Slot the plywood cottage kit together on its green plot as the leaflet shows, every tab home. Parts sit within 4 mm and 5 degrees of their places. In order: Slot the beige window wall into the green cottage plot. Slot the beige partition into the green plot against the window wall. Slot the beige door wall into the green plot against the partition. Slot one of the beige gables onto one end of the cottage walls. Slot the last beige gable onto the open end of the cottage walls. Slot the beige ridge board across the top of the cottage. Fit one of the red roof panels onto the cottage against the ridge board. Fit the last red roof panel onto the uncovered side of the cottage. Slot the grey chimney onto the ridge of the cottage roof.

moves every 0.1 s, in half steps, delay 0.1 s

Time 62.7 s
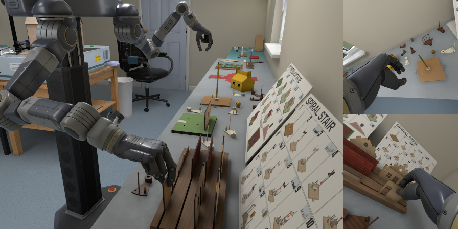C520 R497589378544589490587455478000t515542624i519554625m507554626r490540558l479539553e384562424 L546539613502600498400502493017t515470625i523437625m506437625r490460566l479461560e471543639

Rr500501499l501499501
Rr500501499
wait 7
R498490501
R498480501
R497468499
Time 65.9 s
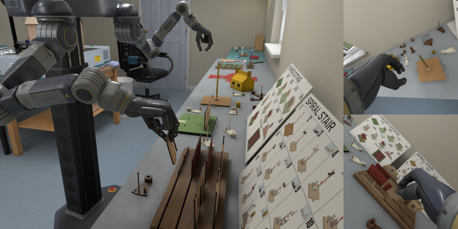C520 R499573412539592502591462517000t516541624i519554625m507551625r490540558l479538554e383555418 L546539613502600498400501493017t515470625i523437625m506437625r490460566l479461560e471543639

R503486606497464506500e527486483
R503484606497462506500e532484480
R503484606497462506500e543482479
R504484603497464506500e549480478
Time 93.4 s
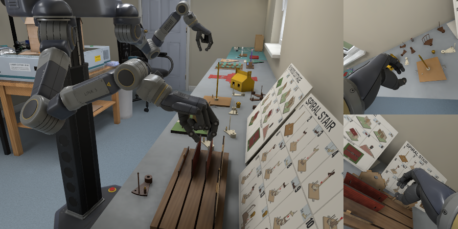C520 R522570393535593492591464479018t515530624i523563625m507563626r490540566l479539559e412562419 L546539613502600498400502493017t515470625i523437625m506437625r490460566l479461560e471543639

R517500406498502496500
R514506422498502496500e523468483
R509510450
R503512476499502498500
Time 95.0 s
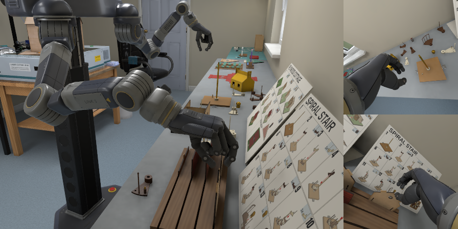C520 R526572372537592491590462478018t515530624i523563625m507563626r490540566l479539559e417555416 L546539613502600498400501493017t515470625i523437625m506437625r490460566l479461560e471543639

R499524503501500502500
R498530501
R498530501
R498522501
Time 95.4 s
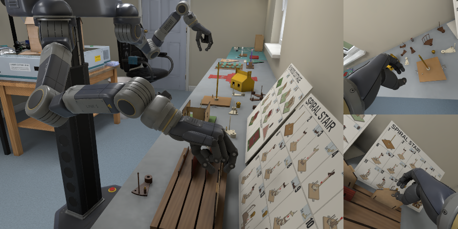C520 R526578372536593491590463478018t515530624i523563625m507563626r490540566l479539559e417558418 L546539613502600498400501493017t515470625i523437625m506437625r490460566l479461560e471543639

R498512501
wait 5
R497498499
hold
hold
hold
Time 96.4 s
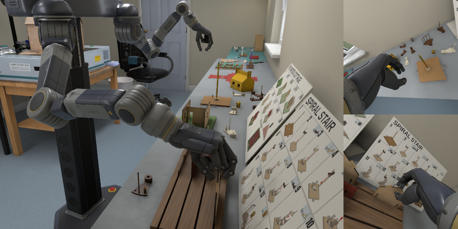C520 R526581372536593491590463478018t515530624i523563625m507563626r490540566l479539559e417558418 L546539613502600498400501493017t515470625i523437625m506437625r490460566l479461560e471543639

Rt500504500i500496500m500494499
R498498501
Rt500504500i500496500m500494500
Rt500504500i500496500m500496500
Ri500496500m500496500
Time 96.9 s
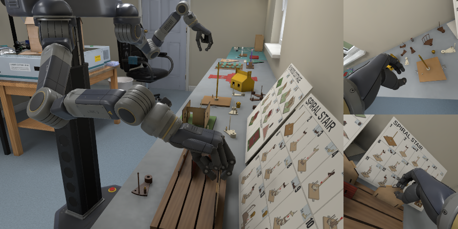C520 R526581372536593491590463478008t515534624i523559625m507556625r490540566l479539559e418558418 L546539613502600498400501493017t515470625i523437625m506437625r490460566l479461560e471543639

Rt500504500i500495500m500495500
Rt500504500i500495500m500495500
Rt500502500i500495500m500499500
Rt501505498i500498499m499497498
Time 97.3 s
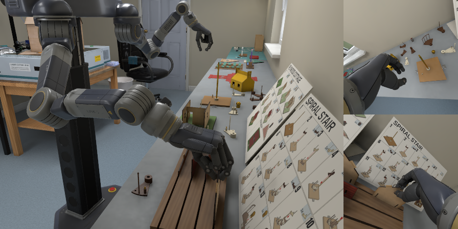C520 R526581373536593491590463478001t515537625i524554626m507553626r490540566l479539559e418558418 L546539613502600498400501493017t515470625i523437625m506437625r490460566l479461560e471543639

Rt502518493i498493497m499491495r500500498l500501498
Rt504530486i497487494m498485492r500500497l501500497
Rt504532484i497485493m498483490
Ri497484492r500500497l501501497
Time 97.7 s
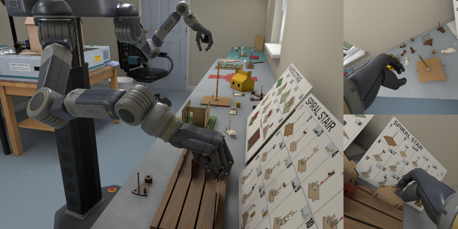C520 R526581372536593491590463478000t515540623i524553625m508552625r490540564l479539557e418558418 L546539613502600498400501493017t515470625i523437625m506437625r490460566l479461560e471543639

Rm497482489r500500497l501501497
hold
Rt503531484m498483490r500500497l500500498
hold
Rl501498500
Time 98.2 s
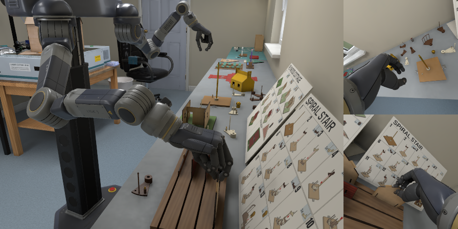C520 R526581372536593491590463477000t516540624i528552625m506552625r490540559l479539553e418558418 L546539613502600498400501493017t515470625i523437625m506437625r490460566l479461560e471543639

hold
Rr500501499
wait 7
R498488501
R498478501
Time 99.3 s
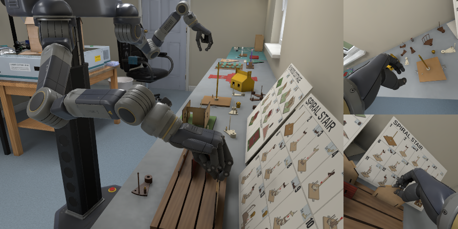C520 R526580372536593491590463477000t516540624i528552625m506552625r490541559l480538554e418558418 L546539613502600498400501493017t515470625i523437625m506437625r490460566l479461560e471543639

R497468499
R498460501
R498456501
R497462499
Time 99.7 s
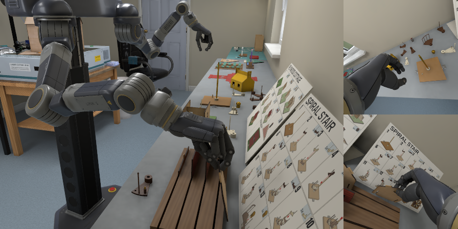C520 R526572373536593491590463477000t515539624i527550624m506552626r490541559l480538554e418555416 L546539613502600498400501493017t515470625i523437625m506437625r490460566l479461560e471543639

R497478499
hold
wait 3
R496500502
hold
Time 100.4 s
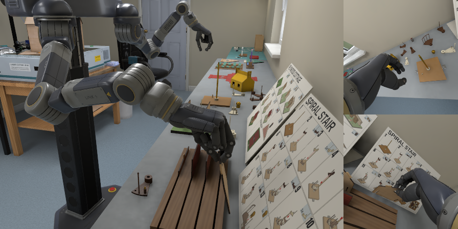C520 R526569372536593491590463478000t515539624i527550624m506552626r490541559l480538554e418554415 L546539613502600498400501493017t515470625i523437625m506437625r490460566l479461560e471543639

R498500501
hold
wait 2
R498486513498496501500
R498470526498490501500e497486490
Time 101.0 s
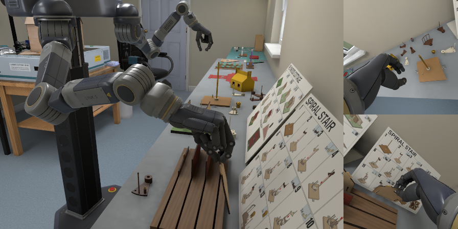C520 R526569373536593491590463478000t515539624i527550624m506552626r490541559l480538554e418554415 L546539613502600498400501493017t515470625i523437625m506437625r490460566l479461560e471543639

R499448544498482501500
R499432560497474504500
R499422569496470505500
R500422575496470505500
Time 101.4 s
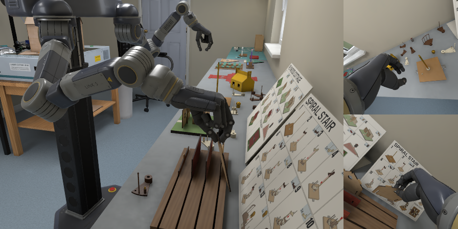C520 R527557384535593495593464493000t515539624i527550624m506552626r490541559l480538554e419548412 L546539613502600498400502493017t515470625i523437625m506437625r490460566l479461560e471543639

R500436584497470504500e514468488
R502454590498472505500e514476492
R502476599498474505500e516492500
R501490606497476504500e515502506
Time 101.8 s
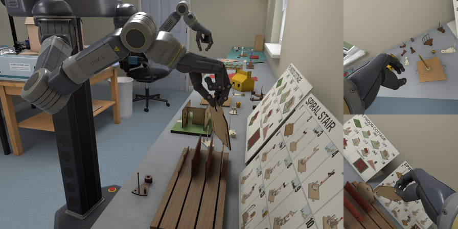C520 R527545403533595500594468515000t515539624i527550624m506552626r490541559l480538554e422544411 L546539613502600498400501493017t515470625i523437625m506437625r490460566l479461560e471543639

R502498608499478503500e515506507
R500500609499478503500e521504509
R501500611497476504500e525502509
R503498610497476504500e531500510
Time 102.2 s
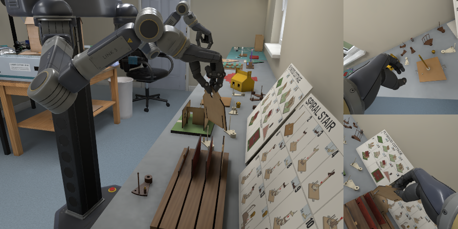C520 R528545428530595503590471532000t515539624i527550624m506552626r490541559l480538554e426544412 L546539613502600498400501493017t515470625i523437625m506437625r490460566l479461560e471543639

R502498608499478503500e535494510
R500498609499478503500
R500498609497476504500
R502498608496476502500
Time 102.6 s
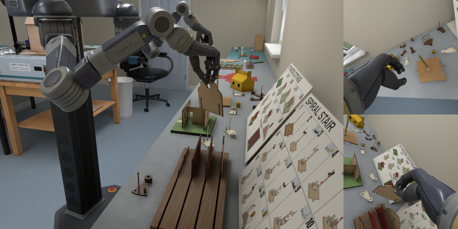C520 R529545453526596507584474548000t515539624i527550624m506552626r490541559l480538554e435543415 L546539613502600498400501493017t515470625i523437625m506437625r490460566l479461560e471543639

R502498608498478501500e548486521
R500498609499478503500e552482524
R500498609497478504500e555484529
R502500608497478504500e559484536
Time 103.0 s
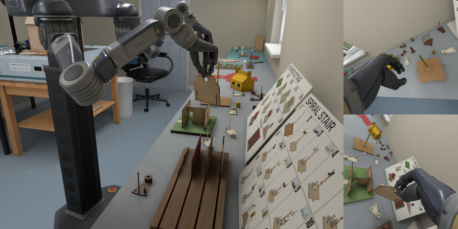C520 R530545477523597509575477562000t515539624i527550624m506552626r490541559l480538554e446540420 L546539613502600498400501493017t515470625i523437625m506437625r490460566l479461560e471543639

R501502606499476503500e556484540
R500504605499474503500
R500514600497472504500
R502526595496468505500
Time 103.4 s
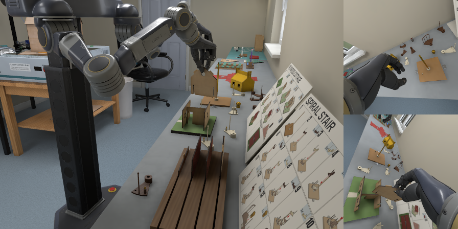C520 R532546501518598511562480576000t515539624i527550624m506552626r490541559l480538554e459537431 L546539613502600498400501493017t515470625i523437625m506437625r490460566l479461560e471543639

R502534588497466504500
R501538581497466504500e537498555
R499536564496474502500
R499532544498482501500
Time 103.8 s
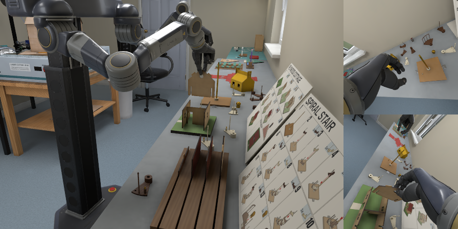C520 R533554521511599511542485590000t515539624i527550624m506552626r490541559l480538554e467536442 L546539613502600498400501493017t515470625i523437625m506437625r490460566l479461560e471543639

R498524522500490500500
R497512506500496500500
R496504500
hold
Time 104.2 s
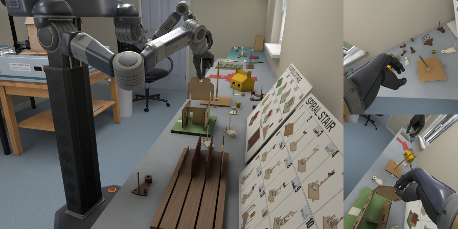C520 R533558525510599511536486592000t515539624i527550624m506552626r490541559l480538554e468538445 L546539613502600498400501493017t515470625i523437625m506437625r490460566l479461560e471543639

hold
hold
hold
R496498497
hold
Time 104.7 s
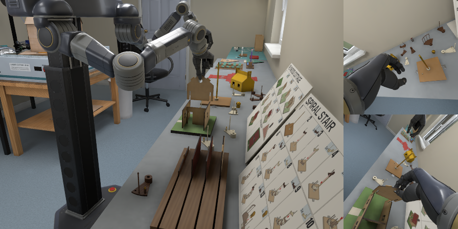C520 R533558525510599511536486592000t515539624i527550624m506552626r490541559l480538554e468538445 L546539613502600498400501493017t515470625i523437625m506437625r490460566l479461560e471543639

hold
hold
R496502497
R496504497
R496512497
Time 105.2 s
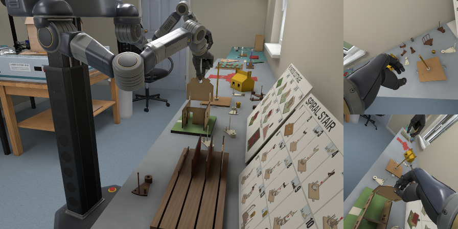C520 R532559525510599511536486592000t515539624i527550624m506552626r490541559l480538554e468538445 L546539613502600498400501493017t515470625i523437625m506437625r490460566l479461560e471543639

R496518497
R499520498
R499522498
R497526499
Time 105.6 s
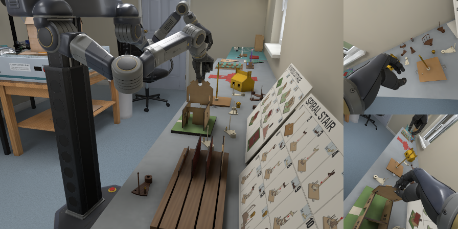C520 R532563525510599512536486592000t515539624i527550624m506552626r490541559l480538554e467541445 L546539613502600498400502493017t515470625i523437625m506437625r490460566l479461560e471543639

R496526497
R496526497
R497528499
R499528498
